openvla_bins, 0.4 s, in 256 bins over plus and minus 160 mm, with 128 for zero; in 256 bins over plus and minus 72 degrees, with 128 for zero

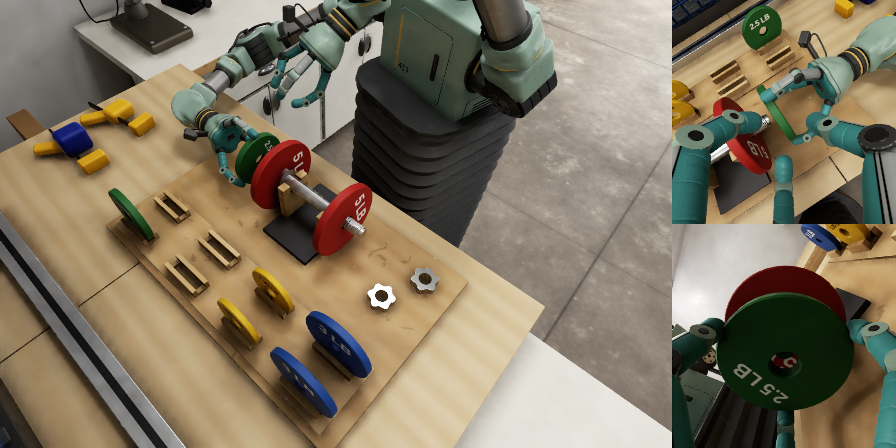R -171 -146 888, 74 55 -38, -1 59 81, 113, tips 0 -64 147, 56 35 146, -54 34 147. L -102 -265 823, -67 67 31, -59 -74 32, 46, tips 0 31 147, 27 -16 147, -26 -16 146. Base. Camera 738, 1 -59 -81

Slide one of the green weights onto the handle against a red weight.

127 127 128 128 128 128 176 128 128 128 128 128 128 128 128 128 127 127 129 128 128 128 82 128 128 128 128 128 128 128 128 128 128 128 128
